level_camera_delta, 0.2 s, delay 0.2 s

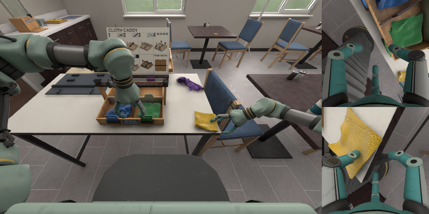R 333 551 353, -65 75 9, 74 66 -11, 71, tips 0 -47 146, 36 21 146, -36 21 146. L -122 371 304, 0 100 0, -1 0 100, 70, tips 0 43 146, 37 -21 146, -37 -21 147. Base. Head 0 48. Camera 535, 0 75 67, 100 0 0

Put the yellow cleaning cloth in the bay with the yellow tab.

R501496500500500500492t500507500i497498501m503498500 L500500500500500500501t500500500i500500500m500500500 B500500500
